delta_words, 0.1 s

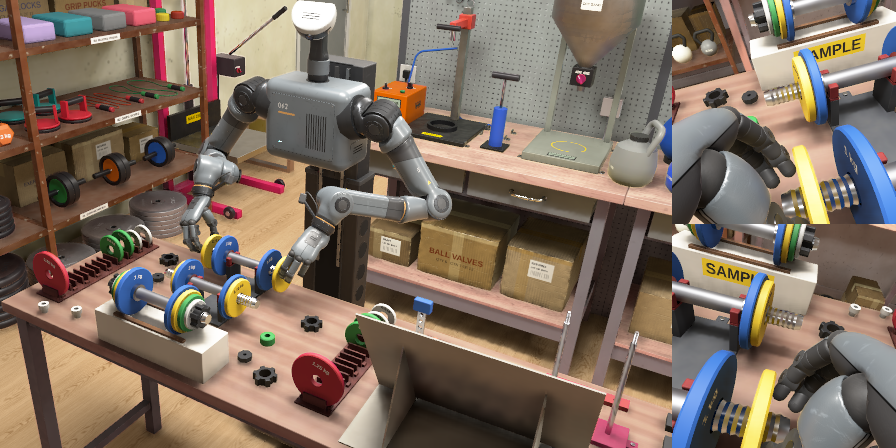R -328 873 1655, 34 92 -19, -62 7 -78, 37, tips 17 20 123, 26 73 125, 6 74 125, -13 40 67. L -82 873 1522, -34 92 20, 34 -7 94, 37, tips 17 -20 124, 26 -73 125, 6 -74 125, -13 -40 66. Base. Camera 972, 2 43 90, 100 -5 0

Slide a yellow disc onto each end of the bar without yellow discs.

R right 17 down 2 near 10 tipaway 0 open 1t500500500i500500500m500500500r500500500 L left 18 down 3 away 10 tipaway 0 open 1t500500500i500500500m500500500r500500500 B500500500
